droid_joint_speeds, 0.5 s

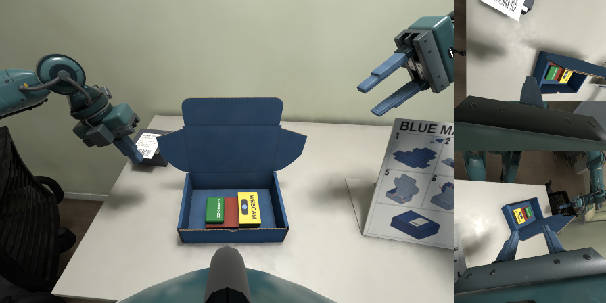R joints 105 63 -92 83 -36 95 30, 442 -259 346, -21 72 -67, 11 69 71, 50. L joints 86 58 -84 104 -77 80 -134, 451 212 186, -1 -33 -94, 3 -94 33, 0. Torso joints 382. Base. Head 0 44. Camera 111 0 533, 72 0 -70, 0 -100 0

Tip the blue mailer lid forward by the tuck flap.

[-0.08, -0.13, -0.30, 0.04, 0.47, -0.69, 1.54, 0.55, -0.01, 0.02, 0.01, -0.04, 0.01, 0.00, -0.10, 1.00, 0.000, 0.000, 0.000, 0.000, 0.00, 0.00]
